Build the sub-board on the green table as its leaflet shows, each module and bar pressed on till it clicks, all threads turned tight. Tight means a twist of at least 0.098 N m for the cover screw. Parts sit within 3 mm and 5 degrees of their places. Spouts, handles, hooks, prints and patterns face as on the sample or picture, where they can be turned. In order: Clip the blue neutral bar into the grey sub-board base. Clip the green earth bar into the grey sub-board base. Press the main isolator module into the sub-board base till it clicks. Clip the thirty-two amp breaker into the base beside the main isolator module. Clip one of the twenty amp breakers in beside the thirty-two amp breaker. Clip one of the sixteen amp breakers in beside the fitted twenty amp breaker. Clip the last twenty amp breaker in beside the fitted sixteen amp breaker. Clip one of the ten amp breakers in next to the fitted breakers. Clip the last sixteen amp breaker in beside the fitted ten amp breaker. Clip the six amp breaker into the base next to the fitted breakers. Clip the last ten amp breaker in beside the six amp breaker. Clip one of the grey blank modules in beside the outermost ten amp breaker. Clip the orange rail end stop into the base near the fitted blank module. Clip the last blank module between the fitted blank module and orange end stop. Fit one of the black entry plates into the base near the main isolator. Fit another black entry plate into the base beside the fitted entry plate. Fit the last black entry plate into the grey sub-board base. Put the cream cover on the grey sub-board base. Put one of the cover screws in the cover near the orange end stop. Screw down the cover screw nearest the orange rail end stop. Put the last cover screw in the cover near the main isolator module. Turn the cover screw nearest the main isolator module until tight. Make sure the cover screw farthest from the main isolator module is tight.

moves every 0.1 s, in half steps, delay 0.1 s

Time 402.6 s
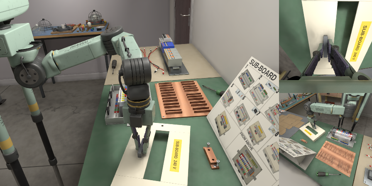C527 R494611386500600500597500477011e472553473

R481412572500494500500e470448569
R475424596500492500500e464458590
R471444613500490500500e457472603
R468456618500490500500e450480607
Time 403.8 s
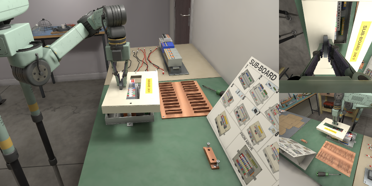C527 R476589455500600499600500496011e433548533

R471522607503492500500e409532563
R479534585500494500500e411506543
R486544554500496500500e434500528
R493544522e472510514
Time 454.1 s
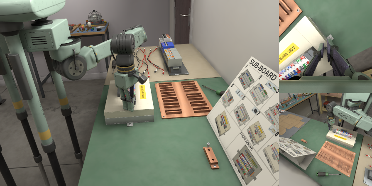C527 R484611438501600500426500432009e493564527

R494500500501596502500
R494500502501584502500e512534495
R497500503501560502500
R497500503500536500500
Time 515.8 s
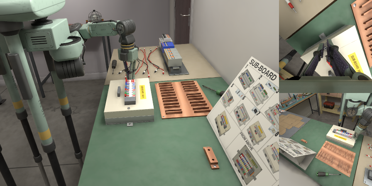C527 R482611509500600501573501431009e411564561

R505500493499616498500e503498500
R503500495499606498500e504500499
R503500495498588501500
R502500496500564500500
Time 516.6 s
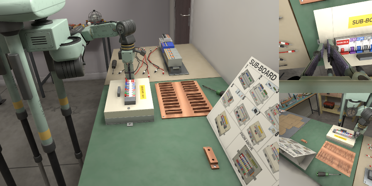C527 R483611508500600500488500401009e413568562

R502500499500500500510
R502500499500500500507
hold
hold
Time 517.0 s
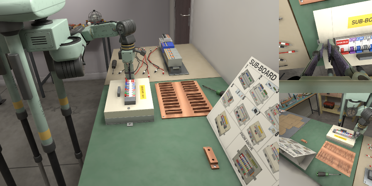C527 R483611508500600500487500401016e413568562

R500502500500496500500
R500500503500482500500
R500500503500462500500e493480495
R498500504500432500500
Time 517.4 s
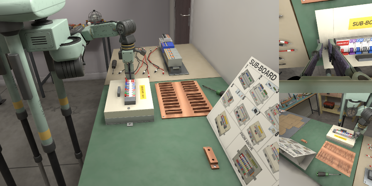C527 R483611508500600500500500400016e413566562

R498500504500406500500e479458491
R497500505500390500500e475448487
R497500505500386500500
R497500505500386500500e477448483
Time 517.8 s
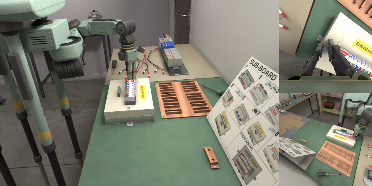C527 R483611509500600501567500426016e408557560

R495500504500386500500
R494500502500386500500e477442477
R493500501500384500500e485474489
R493500501500384500500e490492495
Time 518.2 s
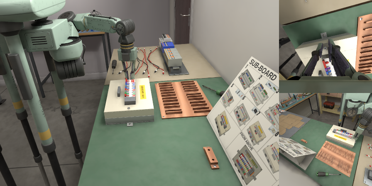C527 R481611509500600501600500500016e404547556

R494500500500386500500e494504500
R495500497500384500500e497504500
R495500494500384500500e496498498
R496500495500386500500e497494497
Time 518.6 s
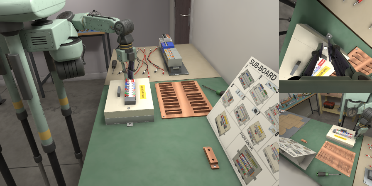C527 R480611509500600500568500574016e403547556

R496500495500384500500e496490495
R498500494500384500500e501502502
R500500494500386500500e508512506
R503500495500386500500e507502502
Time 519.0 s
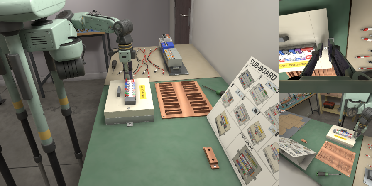C527 R480611508500600500491500600016e403547556

R503500495500388500500e508504503
R503500495500396500500
R502500496498412501500e504496499
R502500499498438501500e507512505
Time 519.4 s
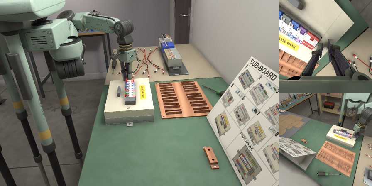C527 R480611507500600500426500568016e404546556

R502500499500460500484
R502500499
R500500500500494500500
hold
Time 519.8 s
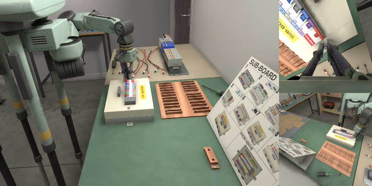C527 R481611507500600500415500553010e405547556

hold
hold
hold
hold
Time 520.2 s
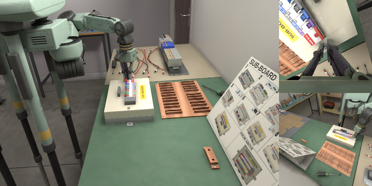C527 R481611507500600500415500553009e405547556

R502498499500504500500
R500498500500518500500
R500498500500536500500
R498498501499566498500
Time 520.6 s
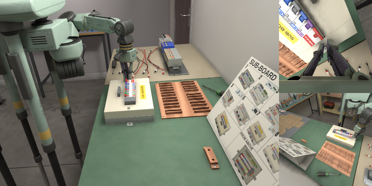C527 R480611507499600500422500563009e405549557

R497500503499594498500
R498500504499608498500e509558516
R500500506500614500500
R500500506499618498500e511548509
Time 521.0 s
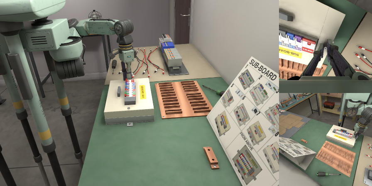C527 R480611508499600500484500599009e408561560

R502500506499616498500e503520503
R502500506499618498500e503512500
R504500505500618500500e498498501
R505500503500618500500e503504503
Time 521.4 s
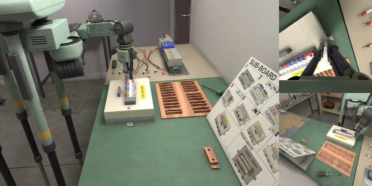C527 R480611509499600500563500577009e408564561

R505500503499614498500e502498499
R507500502499614498500e506504500
R507500502499614498500e504496499
R507500499499616498500e504502502
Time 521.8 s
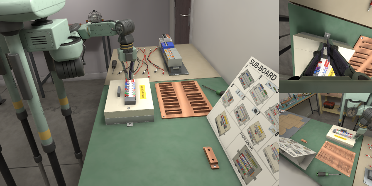C527 R481611510499600500600501506009e409564561

R507500499499614498500e507498499
R507500496499616498500e511504501
R506500495499616498500e507494499
R506500495499616498500e510508502
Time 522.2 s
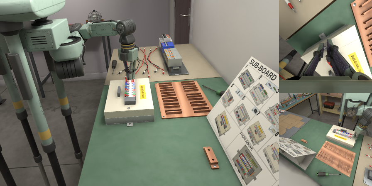C527 R482611509500600500572501430009e411564561

R503500495499614498500e504498499
R503500495499602498500e506504500
R503500495499588498500
R502500496500564500500e512524505
